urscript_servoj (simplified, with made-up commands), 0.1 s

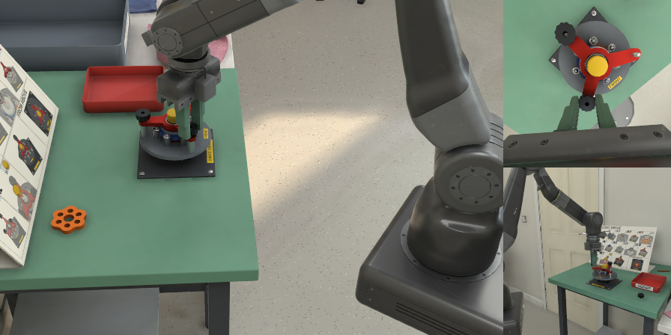R joints -19 33 90 0 57 23, 522 86 939, 0 0 -100, -8 -100 0, 24. Torso joints 432. Base. Camera -82 912 1705, 38 -66 -64, -85 -52 3
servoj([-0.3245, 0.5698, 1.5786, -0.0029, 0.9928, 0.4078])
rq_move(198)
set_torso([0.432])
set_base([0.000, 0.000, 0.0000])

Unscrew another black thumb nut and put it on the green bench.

servoj([-0.3244, 0.5705, 1.5763, -0.0026, 0.9948, -0.0889])
rq_move(209)
set_base([0.000, 0.000, 0.0002])
